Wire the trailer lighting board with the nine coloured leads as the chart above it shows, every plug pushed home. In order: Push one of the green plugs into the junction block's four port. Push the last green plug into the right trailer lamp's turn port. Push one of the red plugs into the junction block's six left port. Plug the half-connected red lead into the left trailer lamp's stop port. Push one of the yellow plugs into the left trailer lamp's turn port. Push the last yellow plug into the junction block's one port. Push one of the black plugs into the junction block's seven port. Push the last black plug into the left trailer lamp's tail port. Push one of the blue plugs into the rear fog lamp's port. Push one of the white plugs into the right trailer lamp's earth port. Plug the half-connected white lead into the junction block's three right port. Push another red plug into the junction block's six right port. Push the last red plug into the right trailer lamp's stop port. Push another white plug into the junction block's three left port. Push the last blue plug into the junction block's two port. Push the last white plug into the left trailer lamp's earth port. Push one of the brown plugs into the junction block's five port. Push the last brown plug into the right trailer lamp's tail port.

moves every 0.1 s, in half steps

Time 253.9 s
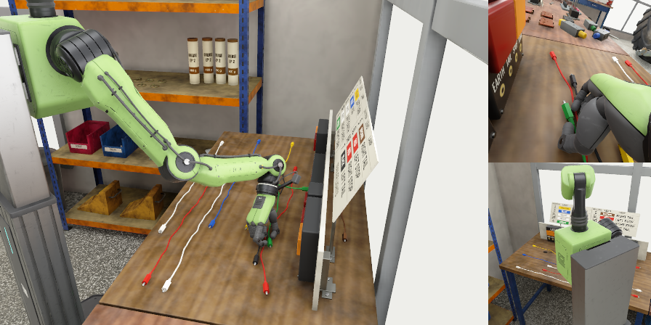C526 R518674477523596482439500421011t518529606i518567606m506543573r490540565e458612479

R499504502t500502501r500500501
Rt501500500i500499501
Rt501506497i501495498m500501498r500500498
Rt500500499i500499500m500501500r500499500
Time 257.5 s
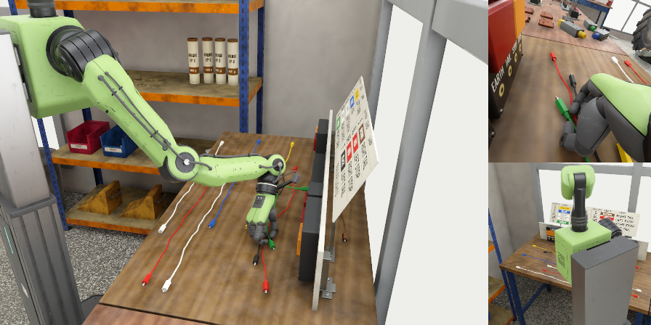C526 R517674478523596482439500421007t517531607i518562607m506543574r490540566e457612479

hold
R502494501499496496500
R506480500501492490500i499504503
R506464508504482482500i500501501
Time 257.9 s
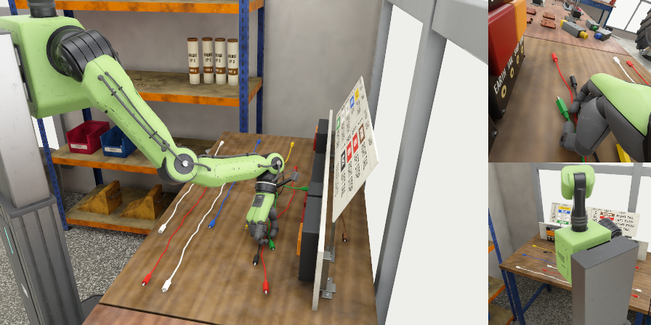C526 R518672478526595483441502419008t517531607i517565609m506543574r490540566e456612476

R499452521506474477500i500498499
R484456541512470477500
R469468559518468479500
R467480558518476485500
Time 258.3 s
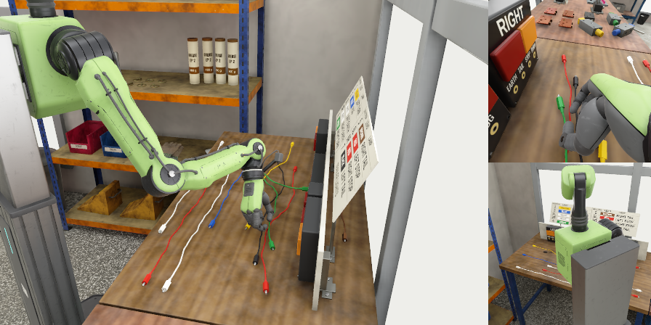C526 R516663486543590498460517410008t517531607i518564608m506543574r490540566e447616467

R475488546514486490500
R488494530508492494500i500499500
hold
hold
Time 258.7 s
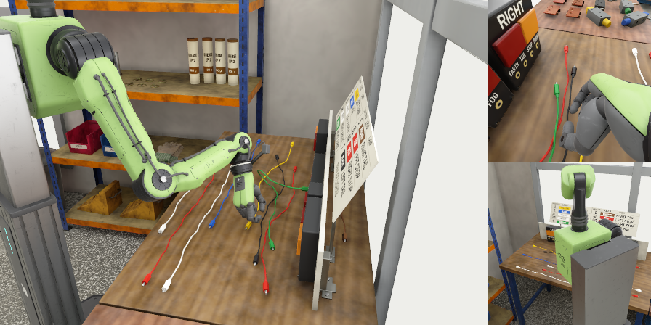C526 R513661493548588508468525409007t517531607i518563608m506543574r490540566e443618465

hold
B500500497
B500500488
B500500479
